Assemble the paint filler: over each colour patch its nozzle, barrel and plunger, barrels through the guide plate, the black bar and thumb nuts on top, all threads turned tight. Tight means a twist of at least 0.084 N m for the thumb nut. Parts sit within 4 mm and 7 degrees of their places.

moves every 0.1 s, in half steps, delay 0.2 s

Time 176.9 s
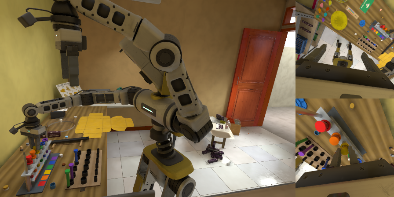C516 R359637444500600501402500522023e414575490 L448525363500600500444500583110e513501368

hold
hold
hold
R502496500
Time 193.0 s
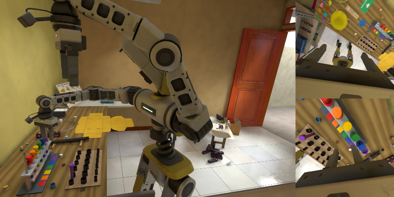C516 R373629455499600501402499522040e419572510 L447525363500600500444500583110e513501368

R590504448
R590510450
R590520450
R585532454
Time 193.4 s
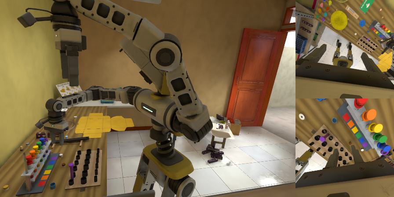C516 R392629444499600501402499522040e420573511 L447525363500600500444500583110e513501368

R572550460
R555562469
R531560480e498520486
R513548492
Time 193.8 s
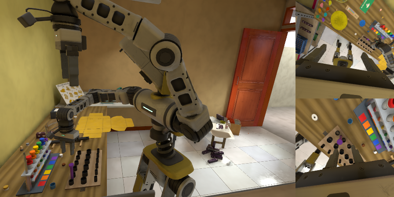C516 R408639436500600502402499522040e419578506 L447525363500600500444500583110e513501368

R502526498
hold
hold
hold
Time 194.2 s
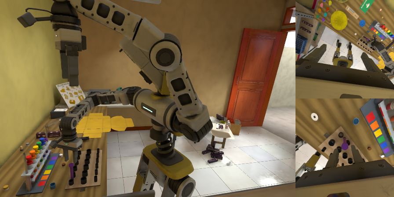C516 R410646435500600501402500522040e419580505 L447525363500600500444500583110e513501368

R500516500
R500532500
R500536500
R500528500
R500516500
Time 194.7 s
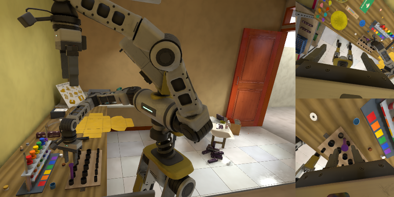C516 R410650435500600501402500522040e419582504 L447525363500600500444500583110e513501368

hold
hold
R500500500
R500500500500500500473
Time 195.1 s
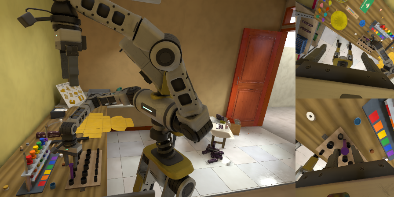C516 R410653435500600501402500522040e419583504 L447525363500600500444500583110e513501368

hold
hold
hold
R500496500
R500470500
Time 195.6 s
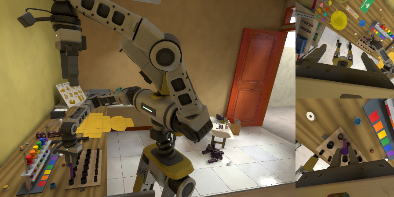C516 R410653435500600501402500522023e419583504 L447525363500600500444500583110e513501368

R500440500
R500414500
R500400502
R495392503e493454505
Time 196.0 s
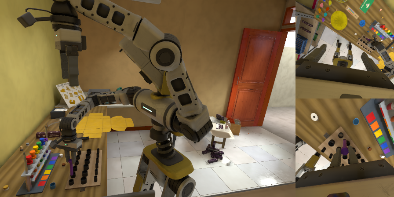C516 R410642435500600501402500522023e419579505 L447525363500600500444500583110e513501368

R493390503
R491392507
R482398514
R460422529
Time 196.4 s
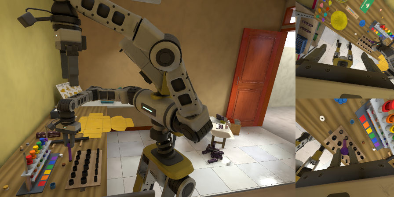C516 R408618436500600501402500522023e417570506 L447525363500600500444500583110e513501368

R437448546
R421476557
R412492562
R410502562
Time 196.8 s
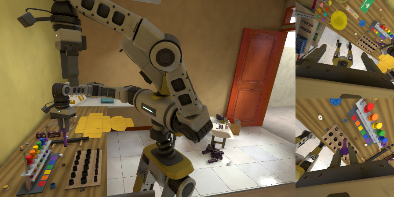C516 R396605445501600501402500522023e419566511 L447525363500600500444500583110e513501368

R410502564
R410500564
R410500564e498492498
R408500564e493486489
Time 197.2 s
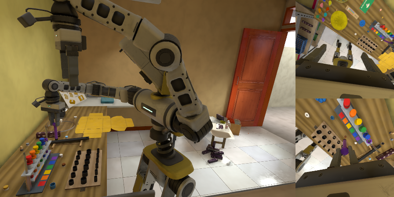C516 R377605458501600501402501522023e420566513 L447525363500600500444500583110e513501368

R410502562e489492476
R415516557e486502468
R426530550e485502465
R455542530
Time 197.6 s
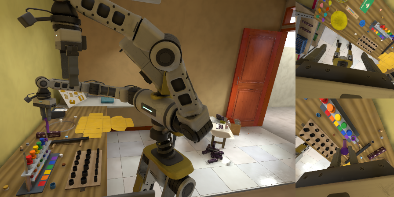C516 R358607472501600501402501522023e418564508 L447525363500600500444500583110e513501368

R482544512
R496530501
hold
R500502498
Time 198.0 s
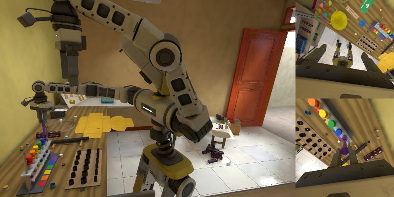C516 R352615476500600501402500522023e417566506 L447525363500600500444500583110e513501368

hold
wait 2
R502518498
R503534496
R500540498
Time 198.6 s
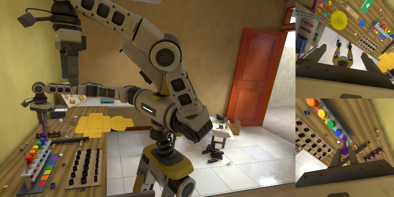C516 R352615476500600501402500522023e417567506 L447525363500600500444500583110e513501368

R500538500
R500548500
R500564500
R500566500
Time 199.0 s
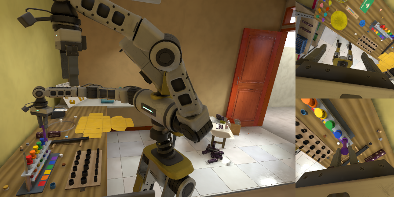C516 R352623476500600501402500522023e417570506 L448525363500600500444500583110e513501368

R500558500
R500548500
R500538500
R500516500
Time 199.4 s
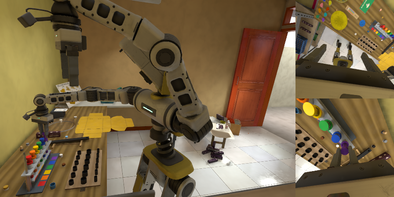C516 R352635476500600501402500522023e417575505 L448525363500600500444500583110e513501368

R500506500
hold
hold
hold
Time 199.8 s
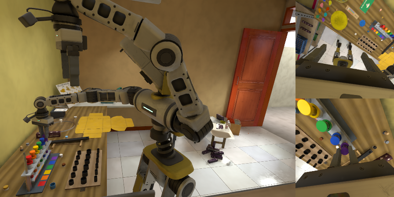C516 R352637476500600501402500522023e417575504 L448525363500600500444500583110e513501368

R500506502500500500519
hold
R500502500
hold
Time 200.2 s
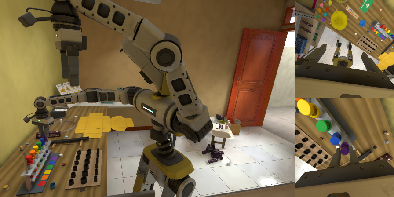C516 R352637476500600501402500522042e418575505 L447525363500600500444500583110e513501368

R500482500
R498454500
R501428506500502500500
R504412517500506500500e500462516
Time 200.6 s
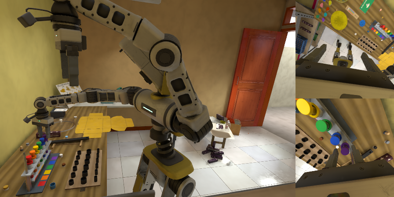C516 R352635476500600501402500522042e417574505 L447525363500600500444500583110e513501368

R505422533500516500500
R507452549500528500500
R507480564500536498500
R508494570500538498500
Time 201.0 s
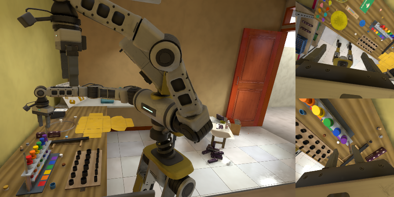C516 R353618481500600501405499530042e419567511 L448525363500600500444500583110e513501368

R510500570500538500500
R510502570500538500500
R508502572500538500500
R508502572500538500500
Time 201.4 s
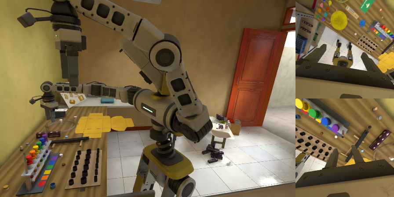C516 R355617496500600501417500556042e423567519 L447525363500600500444500583110e513501368

R510500570500538500500
R510500570500538500500
R510502570500538500500
R508504570500540500500
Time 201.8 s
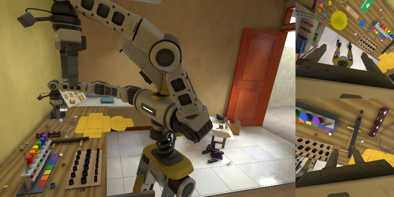C516 R357617511501600501436500577042e428566525 L447525363500600500444500583110e513501368

R507520562500534500500
R507546549500526500500
R503560533500518500500
R502558516
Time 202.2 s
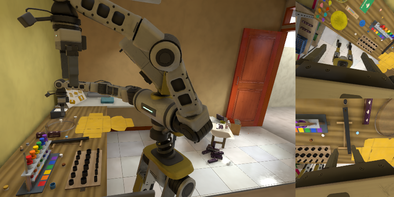C516 R359620525501600500459500591042e430567528 L448525363500600500444500583110e513501368

R501542504
hold
hold
hold
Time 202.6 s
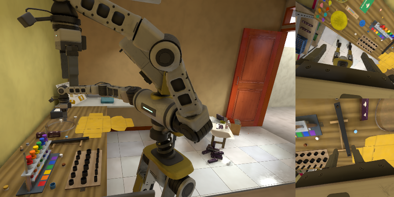C516 R359631529501600500465500594042e430569528 L447525363500600500444500583110e513501368

R500500500
R500502500
R500510500e498504498 L500510500e500508500
R500524500e498520498 L500524500e500524500
R498538500e498536498 L500540500e502536500
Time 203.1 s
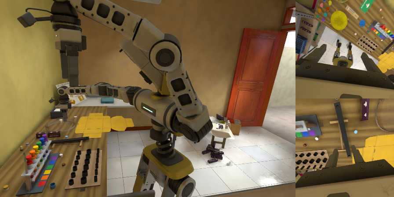C516 R359631528501600500464500593042e430569528 L447525363500600500444500583110e513501368

R500550500e498544498 L500550500e505540497
R500550500e498544498 L500550500e505540497
R500544500e498542498 L500544500e502540498
R500540500e498542498 L500540500e500540500
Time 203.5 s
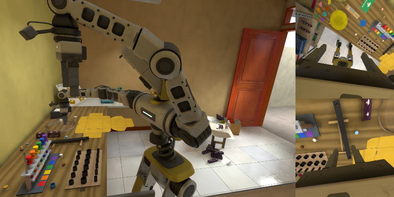C516 R359640529501600500464500593042e430578528 L447535363500600500444500583110e514510368

R500538500e500540500 L500538500e500540500
R500534500e500538500 L500534500e495542503
R500520500e500530500 L500520500e491538505
hold
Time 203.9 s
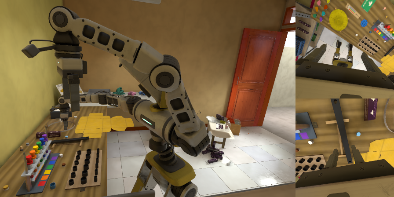C516 R359649528501600500464500593042e430587528 L447544363500600500444500583110e513518368

hold
hold
hold
hold
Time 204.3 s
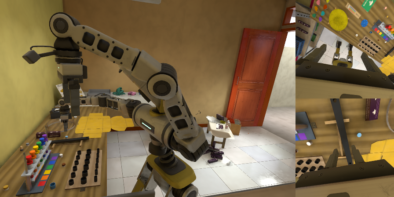C516 R359650528501600500464500593042e430589528 L447545363500600500444500583110e513521368

R500522500500500500503
R500546500
R500562500
R500568500
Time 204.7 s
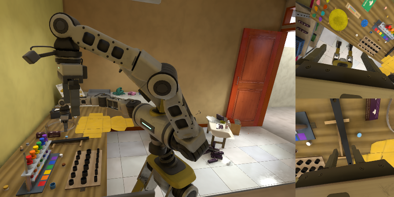C516 R359653528501600500464500593045e430590527 L448545363500600500444500583110e513521368

R500570500
R500566498
R500552498
R500536500
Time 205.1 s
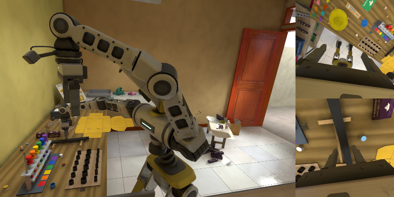C516 R359668528501600500464500593045e428596524 L447545363500600500444500583110e513521368

R498518500
hold
R500500500
hold
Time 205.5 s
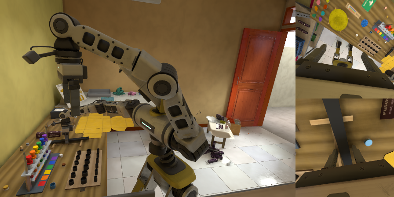C516 R359675528501600500464500593045e427598521 L447545363500600500444500583110e513521368

R500500500500500500472
R500500500
hold
hold
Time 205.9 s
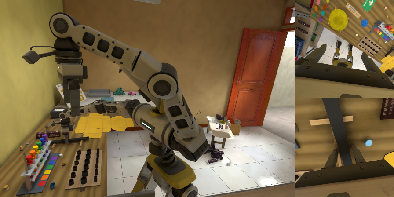C516 R359675528501600500464500593029e427598522 L447545363500600500444500583110e513521368

R500494500
R500470500
R500440500500498500500
R500412500500488500500
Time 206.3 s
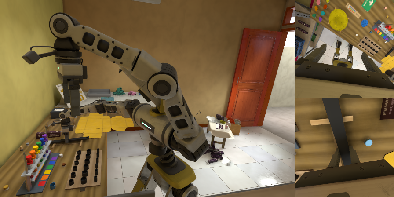C516 R359673528501600500464500593028e427597523 L447545363500600500444500583110e513521368

R500394500500478500500
R500388500500470500500
R502390500500466500500
R500390498500464500500
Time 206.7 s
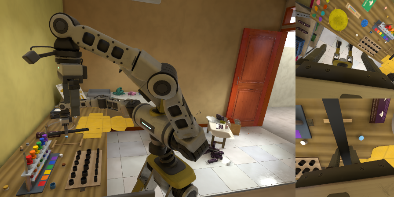C516 R359651528501600501451500587028e430589528 L447545363500600500444500583110e513521368

R501392494500464500500
R500402486500464500500e493472493 Le502500500
R499412476500462500500
R498424457500462500500
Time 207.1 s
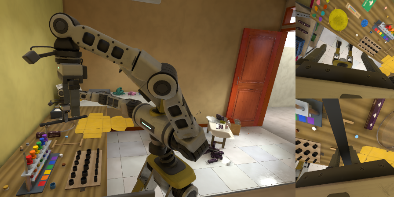C516 R359628527501600501429500571028e430584528 L447545363500600500444500583110e513521368

R499436439500462500500
R499456419500462500500
R500474403500464500500
R499488395500464500500
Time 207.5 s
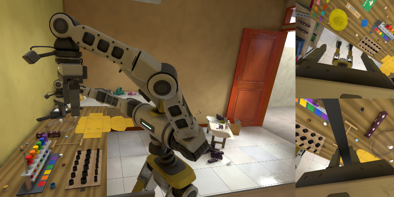C516 R359614514500600501412500547028e427581524 L447545363500600500444500583110e513521368

R498496389500464500500
R500500389498464500500
R500500389498466500500
R500498389500466500500
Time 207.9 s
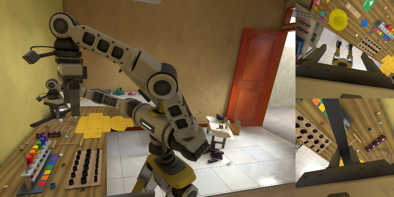C516 R359613491500600501402500521028e422581516 L447545363500600500444500583110e513521368

R500498389500464500500e472492439
R498500389500464500500e477490436
R497500393500466500500
R499512405500470500500
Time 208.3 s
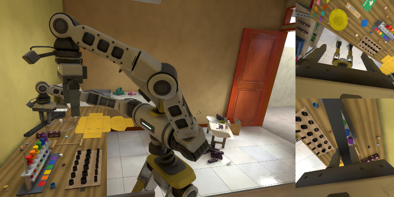C516 R358613467500600501400500495028e416580503 L447545363500600500444500583110e513521368

R499524423498476502500
R500536456498486502500
R500538484
R500524498500500500500
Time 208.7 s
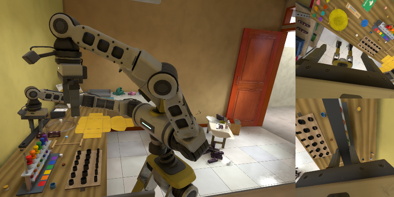C516 R358618450500600500403500477028e413581493 L447545363500600500444500583110e513521368

hold
hold
hold
hold
hold
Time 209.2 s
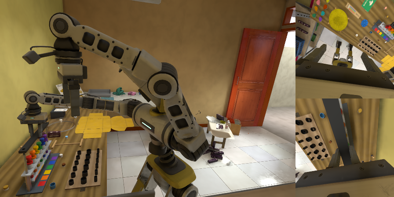C516 R358621450500600500403500477028e413583493 L447545363500600500444500583110e513521368

R500502500
R500508500
R500516500
R500518500
R500520500
R500522500
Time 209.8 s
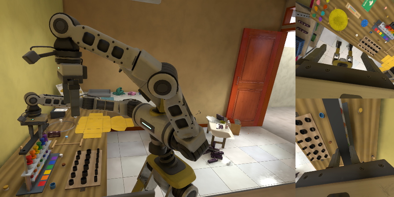C516 R358625450500600501403500477028e414584494 L447545363500600500444500583110e513521368

R500514500
hold
hold
R500514500
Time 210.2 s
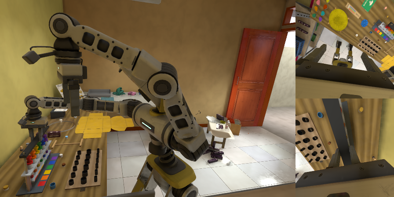C516 R358628450500600500403500477028e414586494 L447545363500600500444500583110e513521368

R500530500
R500534500
R500524500
R502512500
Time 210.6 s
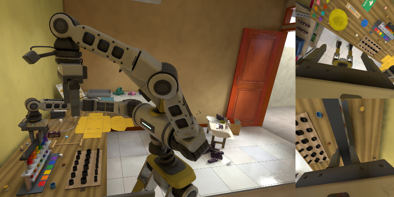C516 R358633450500600500403500477028e414588494 L447545363500600500444500583110e513521368

hold
hold
R500502500500500500514
hold
hold
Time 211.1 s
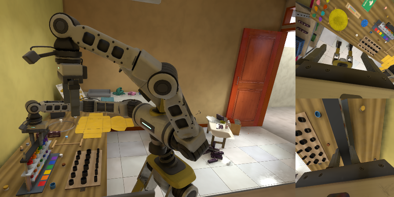C516 R358634450499600500403499477028e414589495 L447545363500600500444500583110e513521368

hold
R500496500500498500500
R500480500500490500500
R507464497500482500500
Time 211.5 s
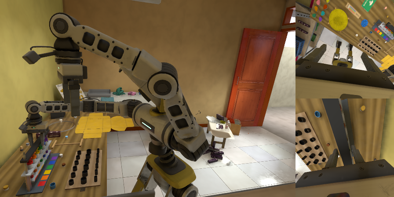C516 R358635450499600500403500477042e414589495 L447545363500600500444500583110e513521368

R536462475500482500500e499482508
R561472456502482500500
R559484458502474500500
R545494468500466498500
